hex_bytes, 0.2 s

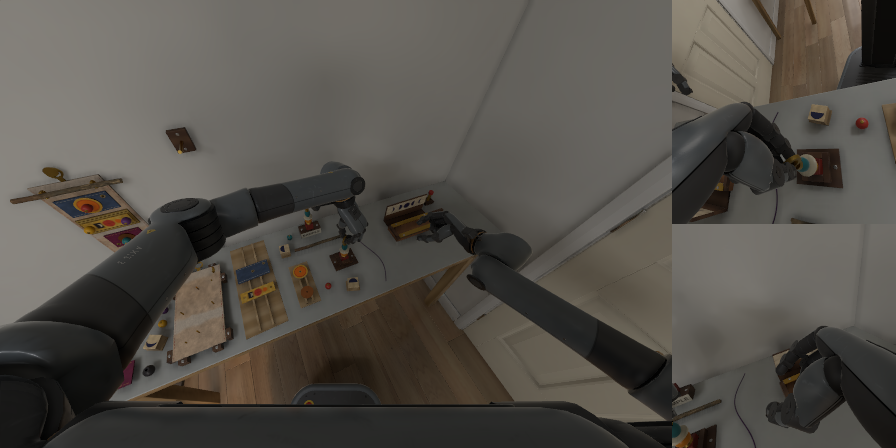R 261 530 421, -68 68 26, 29 -7 95, 21, tips 16 20 123, 26 72 125, 6 44 75, -13 40 66. L 32 587 439, -21 96 17, -79 -28 55, 1, tips 17 -38 123, 24 -56 124, 6 -55 124, -14 -43 56. Base. Head 0 50. Camera 729, 0 77 64, 100 0 0

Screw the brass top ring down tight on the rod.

800800800800800800C7D80080080080080080080080080080080080080080080080982D752F9880084281A8007D980D8007D980C800800800800800800800800
